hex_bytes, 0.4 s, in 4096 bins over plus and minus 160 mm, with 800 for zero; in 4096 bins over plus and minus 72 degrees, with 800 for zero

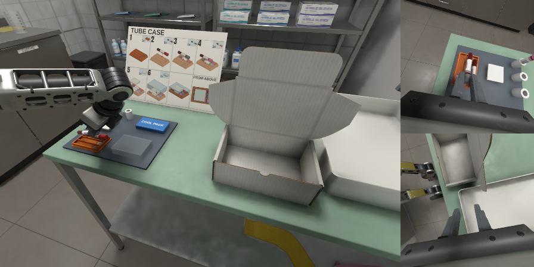R 367 147 294, -20 98 6, 31 0 95, 32. L -315 347 435, -59 78 19, 29 0 96, 14. Base. Head 13 39. Camera 414, 0 64 77, 100 0 0

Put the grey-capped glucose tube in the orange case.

800800800800800800B537F27FB81380680D807E99800800800800800
